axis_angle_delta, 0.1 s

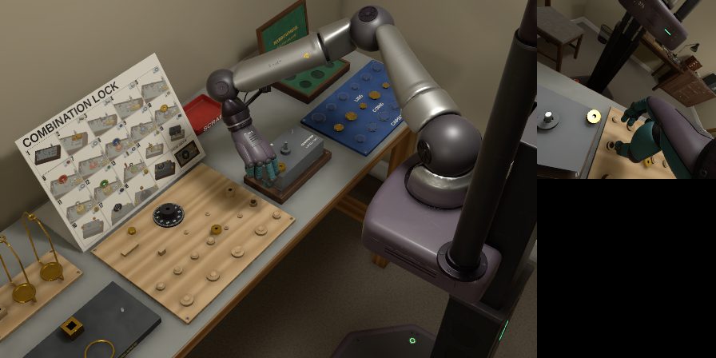R 468 52 95, 0 1 -100, -98 21 0, 35, tips 15 22 124, 23 71 125, 6 72 125, -10 41 66, -21 39 59. Base. Camera -231 985 1272, 41 -57 -71, -81 -59 0

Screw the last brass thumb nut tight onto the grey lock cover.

position: 0.3 1.7 -0.4; rotation: -0.02 -0.01 1.00 24.5; gripper: 3.5; thumb: 0.0 -0.1 0.0; index: 0.0 0.0 0.0; middle: 0.0 0.0 0.0; ring: 0.0 0.0 0.0; little: 0.0 0.0 -0.1
base: 0.0 0.0 0.0
